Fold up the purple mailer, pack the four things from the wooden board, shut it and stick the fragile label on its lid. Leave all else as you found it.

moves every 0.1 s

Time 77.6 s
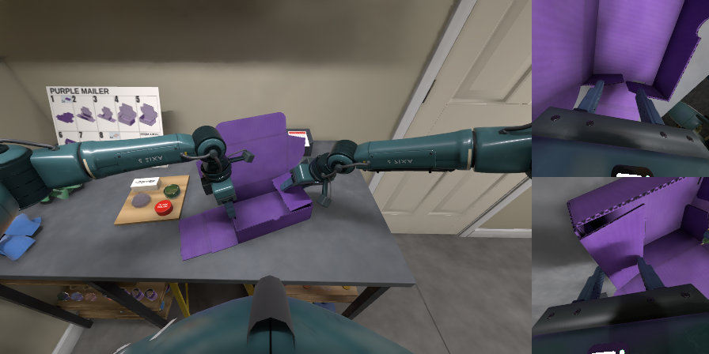C543 R518609362456582536412468465058e597531302 L474608343508600504535501406057e404545305 E501543

R500515503504500489500
R500518502504500490493
R501520502504500490500
R501522501503499491492
R502522502503500492500
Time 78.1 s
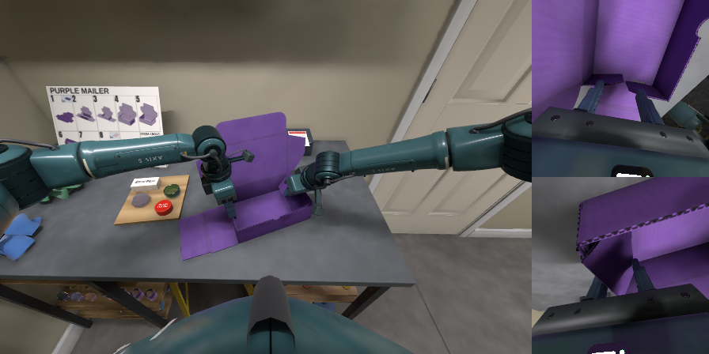C543 R520618363474586543408491463040e590530306 L474608343508600504534501406057e404545305 E501543

R502521502502500493490
R504514503502500493489
R504510503501500495490
R506508503500500497490
R507506504499500499490
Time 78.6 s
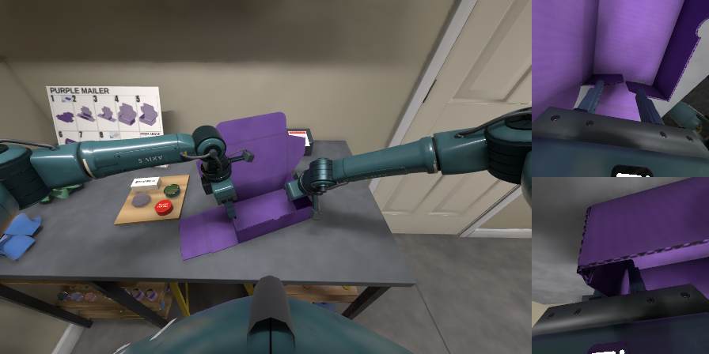C543 R522621364481587546407500463022e587532307 L474608343508600504534501406057e404545305 E501543

R507504504499500499490
R508501504500499499490
R509501505500499499491
R510500505500500499492
R509500505500501499493
